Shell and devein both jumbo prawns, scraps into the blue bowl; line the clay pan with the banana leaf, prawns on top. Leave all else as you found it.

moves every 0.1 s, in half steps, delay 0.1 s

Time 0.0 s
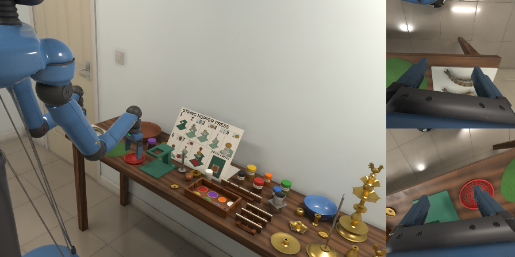C525 R443715620500600500431500573094e413670547 L354715676500600500431500573094e329680604

hold
R501492498500500496500
R504480497501502489500
R508464497503504481500
R512450495502506474500
R516440490502506468500
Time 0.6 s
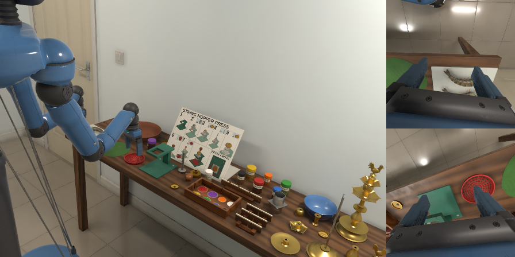C525 R445708619514599501434509575094e411671546 L355715676500600500431500573094e329680604

R521432488503506466500
R527428482501508465500
R532426476501508465500
R536422471501506465500
R538420467501506465500
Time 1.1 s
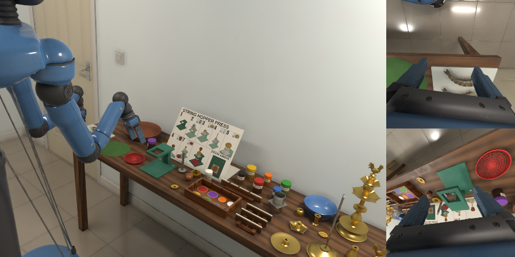C525 R453688613545589501445527579094e407673545 L355715676500600500431500573094e329680604

R540420468503508466500
R538424467503508466500
R531436473501506471500
R522454482501504480500
R513472491501502489500
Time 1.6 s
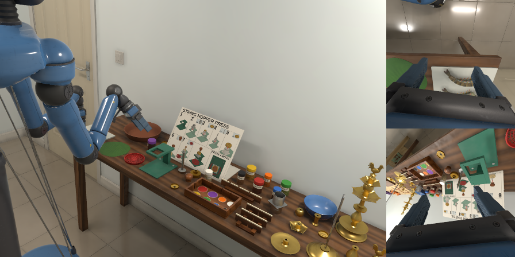C525 R462669606567574499458539582094e406673544 L355715676500600500431500573094e329680604

R504490495
R501498498499500497500
hold
hold
B500498501
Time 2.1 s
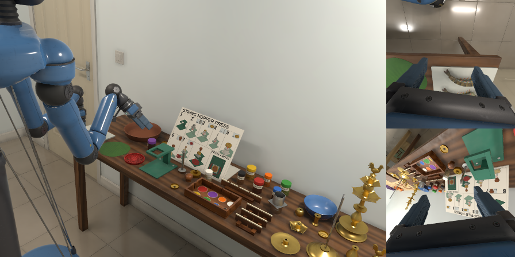C525 R462668605569572499460540582094e406673544 L355715676500600500431500573094e329680604

B501493502
B503486504
B505479506
B506472509
B507466511
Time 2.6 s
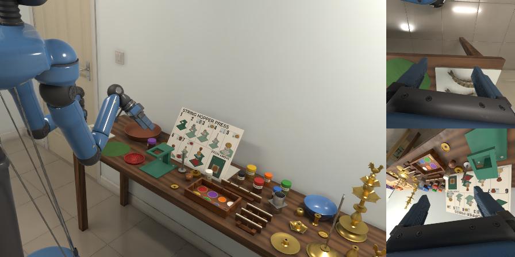C525 R468668603569572500458540581094e413673540 L359715671500600500430500571094e335680598

B508461513
L501498498 B509455514
B510450516
B511446518
B513442519
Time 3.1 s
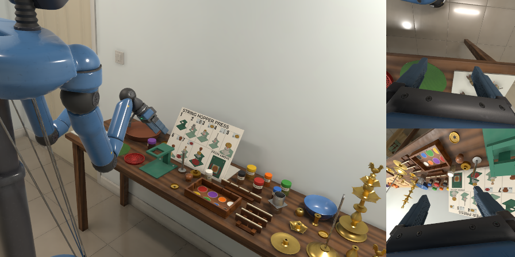C525 R485668595569572504453540579094e434673529 L372715657500600500426500567094e353680583

B514438519
B514435520
B514433522
B515432522
B515431522
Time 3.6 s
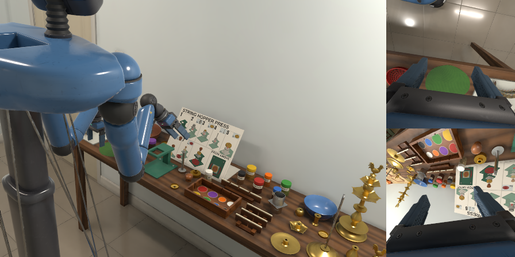C525 R508668586569572509448540575094e458673519 L391715640500600500421500562094e374680567

B515431522
B515430523
B515432522
B514434521
B513436520
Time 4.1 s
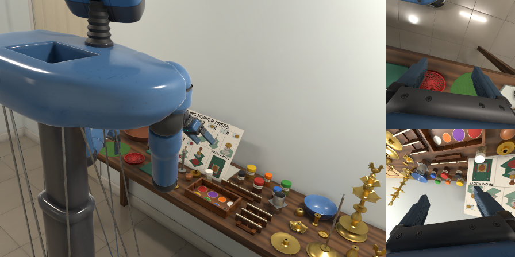C525 R535668579567572515442540571094e491673507 L414715622500600500416500555094e403680548

B512439520
B512443519
B511448517
B510453515
B509457514
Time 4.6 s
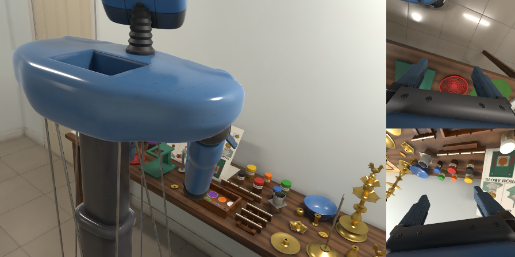C525 R561668574566572520436540566094e525673498 L436715608500600500412500548094e434680532

B508462512
B506469510
B505475508
B504482506
B502488503
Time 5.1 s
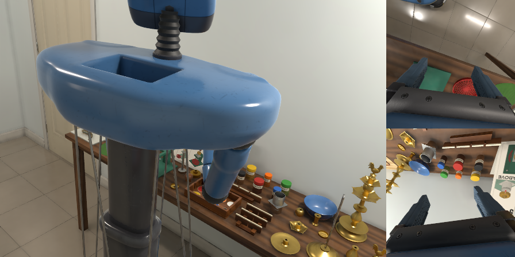C525 R573668572565572523434540564094e540673495 L447715602500600500411500545094e447680526

hold
hold
hold
hold
hold
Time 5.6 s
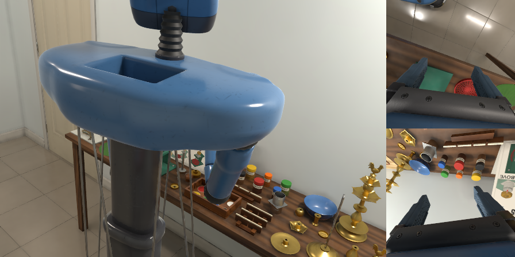C525 R573668572565572523434540564094e541673495 L447715602500600500411500545094e448680525

hold
R521508494497496501460
R540516491493490501460
R563524484488482503460
R579532479485478504500
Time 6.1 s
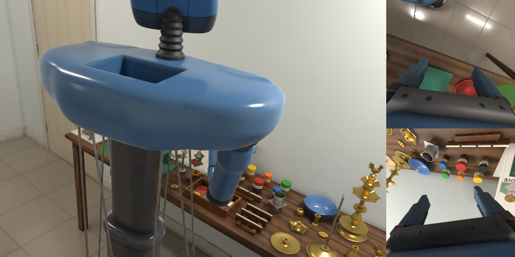C525 R581671570563574523429542556094e545675492 L448715602500600500411500545094e448680525

R591536478483476503500
R596538478483476503460
R594538477483476503473
R592538476481474502500
R594538477481474502500
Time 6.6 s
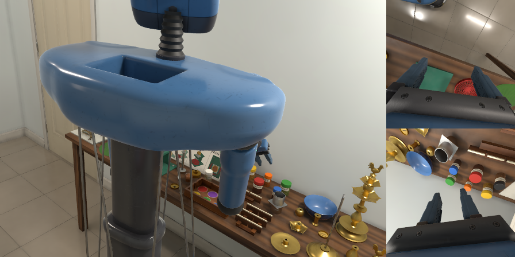C525 R607682563554581524417547530040e554677485 L448715602500600500411500545094e448680525

R594538477483474503500
R595536475483476503500
R595536475481476502500
R595538475480474504500
R592540476482474505500
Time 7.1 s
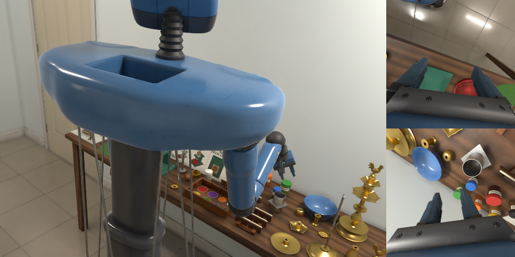C525 R633693556545587522411546500040e565675484 L448715602500600500411500545094e448680525

R587548476483474503500
R584556479481474502500
R574562481481476502500
R564564482484478501500
R546554487488482501500
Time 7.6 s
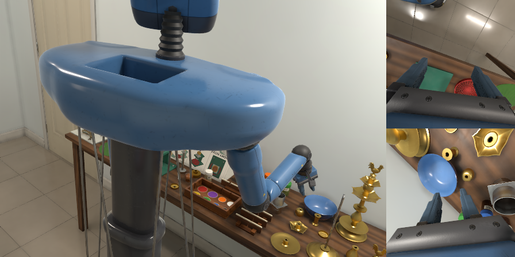C525 R655709550538591516413541472040e576671486 L448715602500600500411500545094e448680525

R529538492491488500500
R511520496496494500500
R503504499
hold
hold
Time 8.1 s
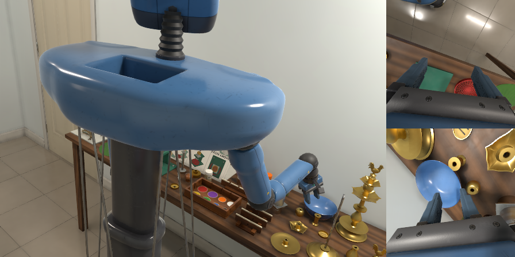C525 R659714549536592515415539466040e579670487 L448715602500600500411500545094e448680525

hold
hold
hold
R497500501
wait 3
R500504496500494500493
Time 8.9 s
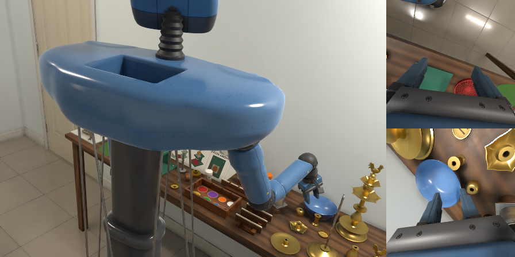C525 R658714549536592515415539466040e579670487 L448715602500600500411500545094e448680525

R501510489498486499500
R502516483500478500500
R501522480500472500500
R501526480500474500493
R503524486500478500500
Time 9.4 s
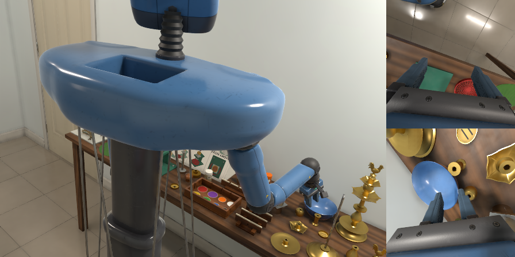C525 R658718545533592521422539451027e577672482 L448715602500600500411500545094e448680525

R505528494500484500500
R508532502
R510534507
R510534507500500500493
R510530507
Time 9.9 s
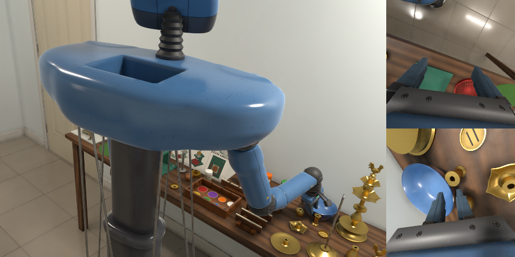C525 R660727545531592524427539444020e579671482 L448715602500600500411500545094e448680525

R510524507500500500493
R505514504
R501504503500500500496
hold
R500496500500500500497
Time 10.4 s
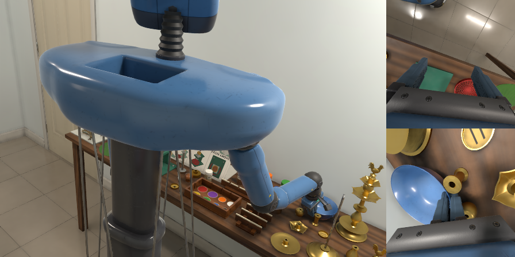C525 R662732546531592523427538443008e581670484 L448715602500600500411500545094e448680525

hold
hold
R500498500
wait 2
R502482501
R501462503
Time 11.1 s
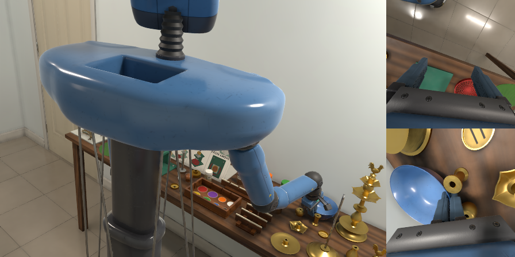C525 R662731546530592523427538443007e581670484 L448715602500600500411500545094e448680525

R499444502500500500500
R494430499497500501500
R482414496496498503500
R467408490496496505500
R440424482496494503500
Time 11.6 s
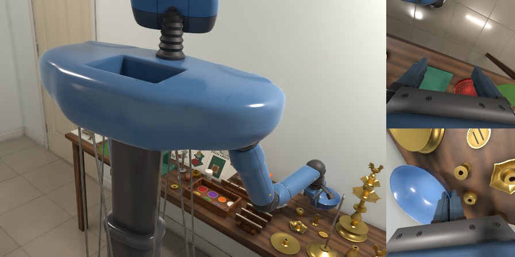C525 R660713546529593522427536442007e580670484 L448715602500600500411500545094e448680525

R417444473499490502500
R405458467500488500500
R402464468500488500500
R399470470500486500500
R397476474500486500500
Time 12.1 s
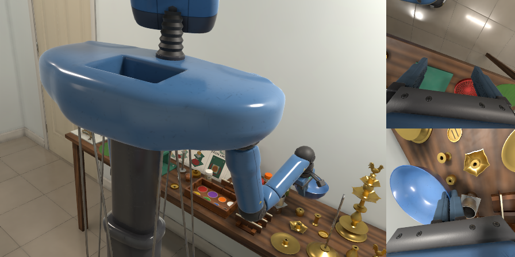C525 R636699539526594523433535435007e566678475 L448715602500600500411500545094e448680525

R396482476499486502500
R392486479499484502500
R391490482500482500500
R389494486500482500500
R390496488500484500500
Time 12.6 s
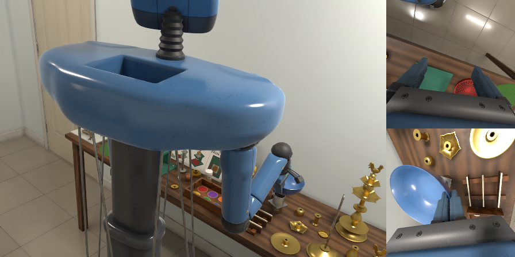C525 R610695534523594526442535426007e553681466 L448715602500600500411500545094e448680525

R390496488500484500500
R390496488499482502500
R393498488499482502500
R394498488500484500500
R401496489502484501500
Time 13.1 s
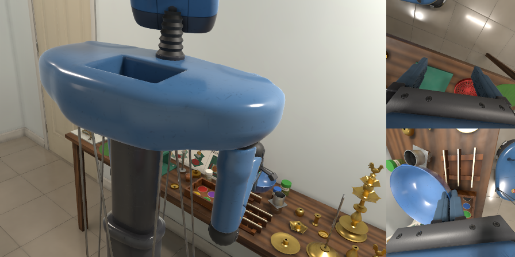C525 R578694531518594529456534417007e543682450 L448715602500600500411500545094e448680525

R422496491502486501500
R445498493499492502500
R472500498499496502500
hold
R498500499
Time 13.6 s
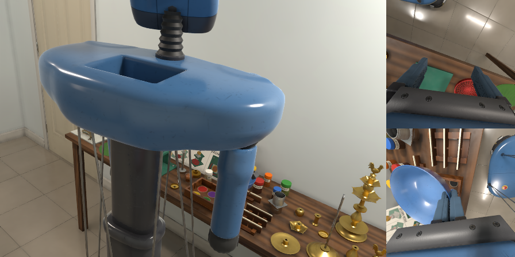C525 R562693530515594530462534414007e543682446 L448715602500600500411500545094e448680525

hold
B500501500
B500503500
B501507500
B503512500
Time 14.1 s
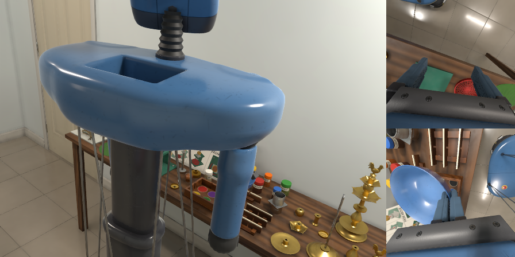C525 R562693530515594531462534414007e542682446 L447715602500600500411500545094e447680526

B504518499
B505523499
B506528499
B508532499
B509536498
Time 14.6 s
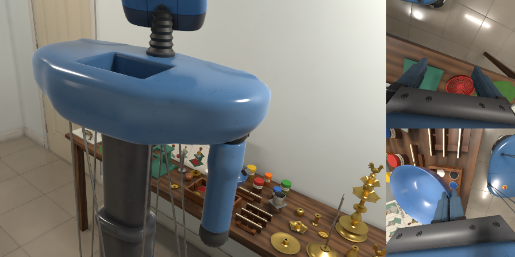C525 R552693538515594530462534414007e531682455 L438715610500600500411500545094e437680535

B509540498
B510545498
R499498502503500499500 B511549498
B512552498
B512555498
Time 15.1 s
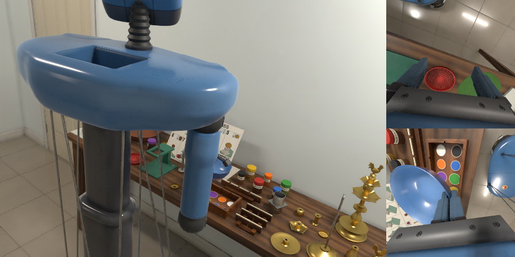C525 R534693553515594531461535414007e511682471 L420715626500600500411500546094e417680552

B513558498
B513561498
B514563497
B515565497
B515567497
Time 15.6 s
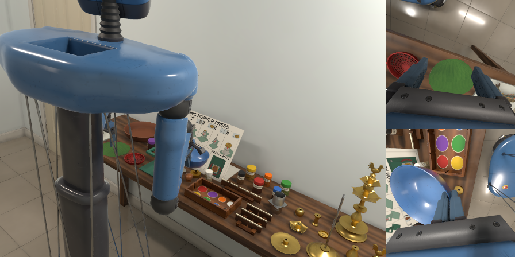C525 R508693574515594531461535415007e484682493 L395715648500600500412500547094e391680575

B515569498
B516569497
B516570497
B516570497
B516570497
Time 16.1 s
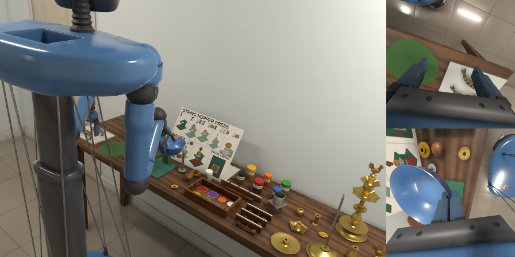C525 R479693599516594531460535415007e454682518 L367715674500600500412500548094e362680601

B516569497
B515569498
B515567498
B515566497
B515564497
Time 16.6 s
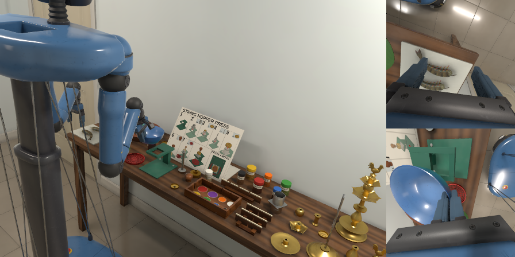C525 R451693624516594531459535416007e425682543 L339715701500600500413500549094e334680627

B514562498
B513559498
B512556497
B512553498
B511549498
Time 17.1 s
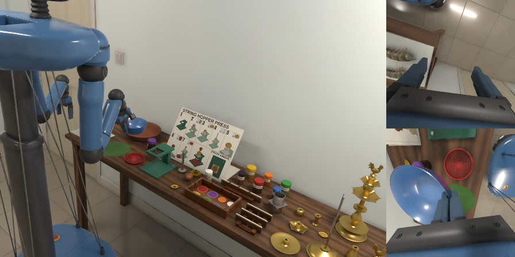C525 R426693646517594530458535416007e400682564 L315715724500600500413500549094e310680649

B510545498
B509541498
B509538499
B508533499
B506528499
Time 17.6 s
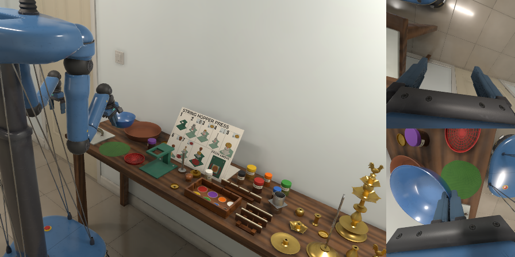C525 R410693661517594530458535416007e386682577 L300715739500600500413500550094e296680662

B505523499
B504519499
B503514499
B502509500
hold
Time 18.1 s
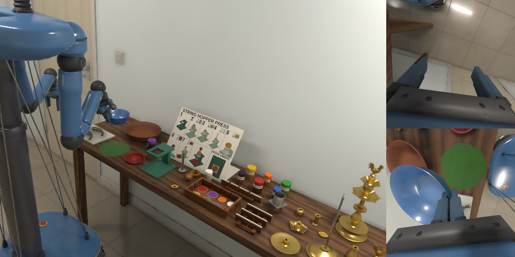C525 R401693669517594530457535416007e377682585 L291715747500600500414500550094e287680671

hold
hold
hold
hold
hold
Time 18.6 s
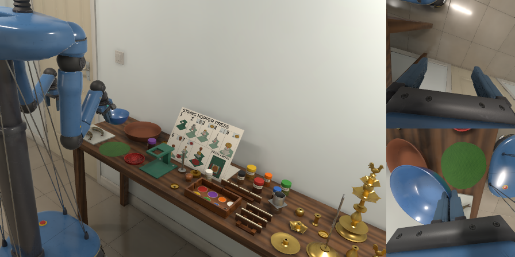C525 R401693669517594530457535416007e376682586 L291715747500600500413500550094e287680671

R494504522
R490512544
R485518568500502500500
R480524586
R477526598500502500500
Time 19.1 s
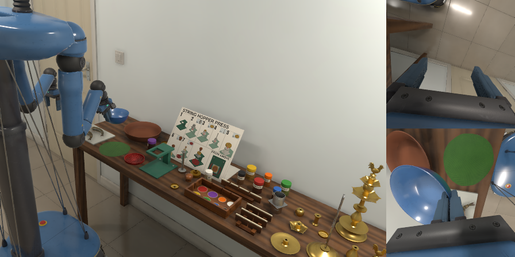C525 R398697680517594530457534417007e379682597 L290715747500600500413500550094e286680671

R475526601
R473526600502502501500
R473526600502502501500
R475526601502502501500
R477528602503502499500
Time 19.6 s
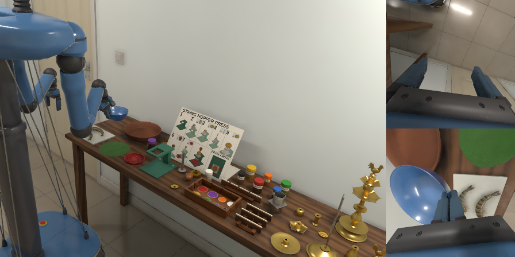C525 R392705708517594529455533417007e379679620 L290715748500600500413500550094e286680671

R477536598503502499500
R478546591
R481562580502502501500
R484574565
R488568548
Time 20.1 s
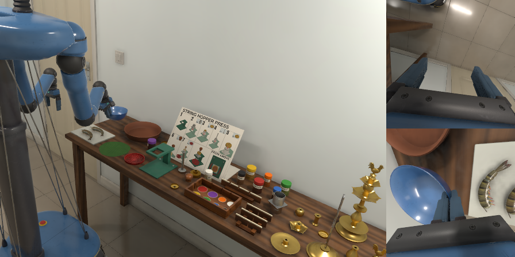C525 R387716731518594528454533418007e378673636 L290715748500600500413500550094e286680671

R493556532
R496542518
R499530506
R500516500
hold
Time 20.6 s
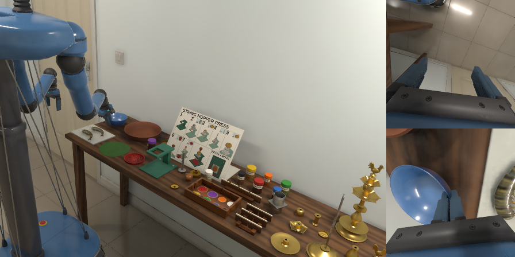C525 R385731740518594529453534418007e377669643 L290715748500600500413500550094e286680671

hold
hold
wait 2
R501498498
R503498499
R503498499
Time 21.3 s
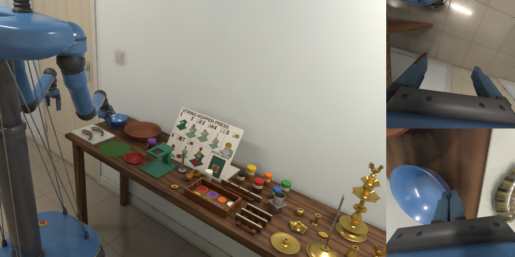C525 R385732739518594529453534418007e377670642 L290715748500600500413500550094e286680671

hold
hold
R500500500500500500519 L517498497501502494460
R498496499 L539498492500504487460
R496480494 L563496490502504479460
R495460488 L579494488502506472500
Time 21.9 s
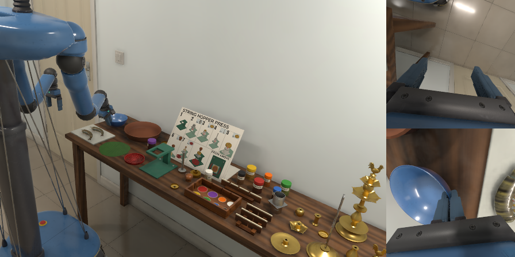C525 R385731739517594529453534418007e377670642 L294715747505600500414504551094e287680671

R491440478499504502500 L590494484502508468460
R488436465496510503507 L595492484501508465464
R492464458492520507500 L596492485501508465500
R497496456490530511500 L596492485501508465500
R500512455489534513500 L596492485501508465500
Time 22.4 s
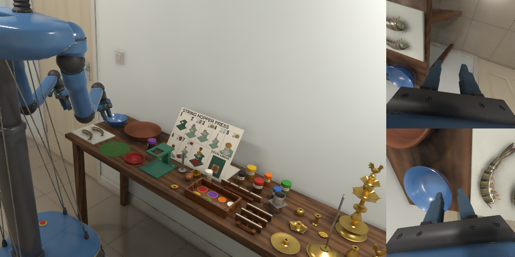C525 R382719731516596524443529423031e377672637 L321713742536593500424530558038e288681666

R500514455489534513500 L596490485501508465500
R497512456489534513500 L597490483501508465500
R496512454489534513500 L596490482501508465500
R498512454489534513500 L595490484501508465500
R497512456489534513500 L592488485501508465500
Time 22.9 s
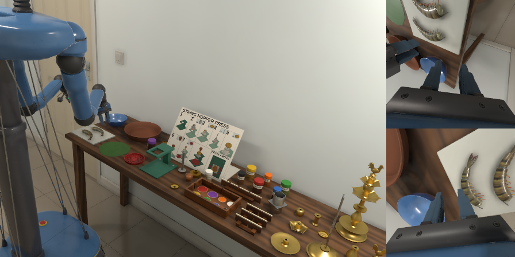C525 R382722719510599510419514444031e378675633 L348711737564577496442551563038e289681664

R496512458489532513500 L589488486503506466500
R497510461489530513500 L582490487502506468500
R497506470491524509500 L563492489501506476500
R499504479495516506500 L543494494502504483500
R498502490 L521496497
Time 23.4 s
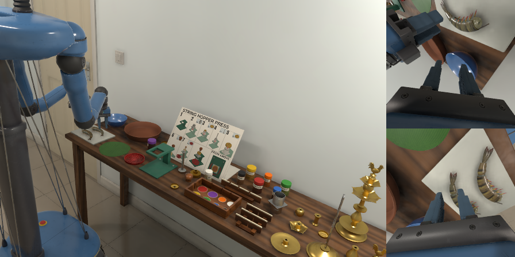C525 R381725709501600500406501467031e379676629 L369708734581558493461564567038e291681664

hold
R500500500500500500500
L500500500
hold
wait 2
L501500498
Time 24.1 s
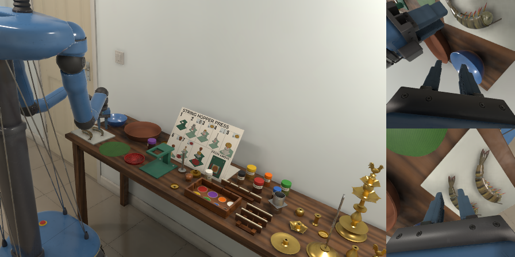C525 R381725708500600500405500469031e379676629 L370708733583556493463564567038e291681664

hold
hold
hold
R498512499500502500497
R497526501
R496534503500502500500
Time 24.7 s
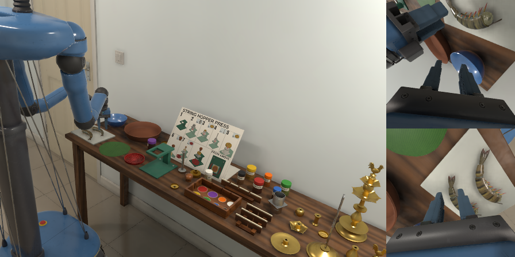C525 R381727708500600500405500470031e379676628 L371708733583556493463564567038e291681664

R497534501
R498530499500502500497
R500524500
R500512500502500501497
hold
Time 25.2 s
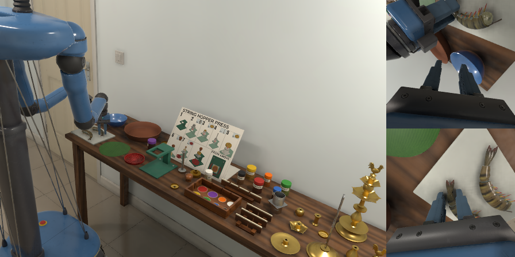C525 R380735708500600500404500471025e379676629 L371708733583556493463564567038e291681664

R500500500500500500497
hold
R500500500500500500497
hold
R501498498500500500497
